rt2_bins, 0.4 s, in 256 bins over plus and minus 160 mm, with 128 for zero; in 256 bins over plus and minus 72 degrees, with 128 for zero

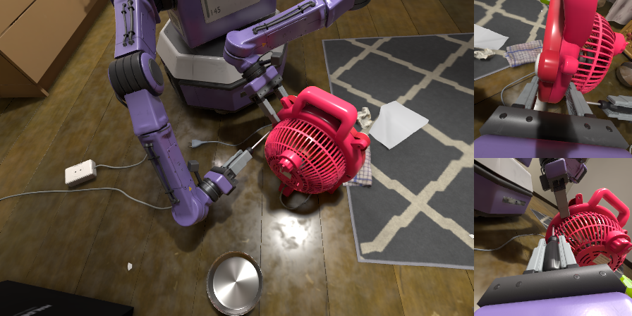R 496 -199 151, -30 95 0, 70 22 68, 25. L 458 -43 202, 72 20 -67, 27 -96 1, 54. Camera 807 -334 720, -48 18 -86, 50 86 -10

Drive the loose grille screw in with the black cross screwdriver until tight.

0 127 128 125 156 54 116 255 128 128 128 128 128 128 218
